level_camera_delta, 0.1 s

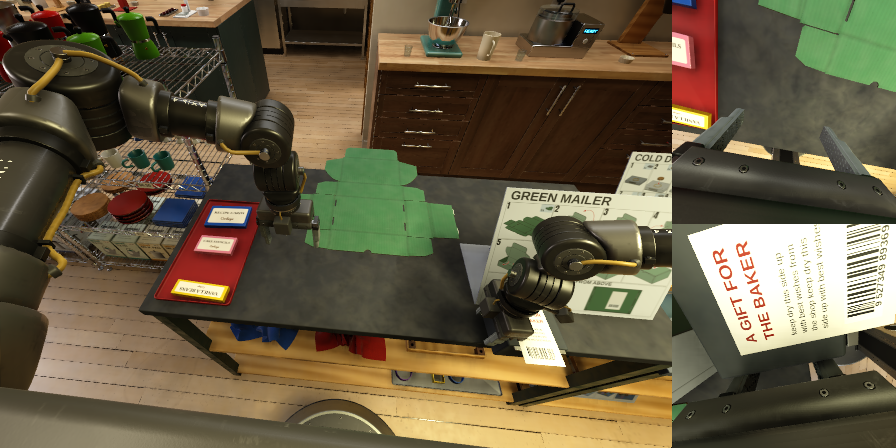R 349 626 219, 0 100 0, -8 0 -100, 60. L -104 517 384, 0 100 0, 100 0 -10, 106. Base. Camera 655, 0 77 64, 100 0 0

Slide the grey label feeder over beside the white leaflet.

R533501497500501500499 L501500500500500500500 B500500500
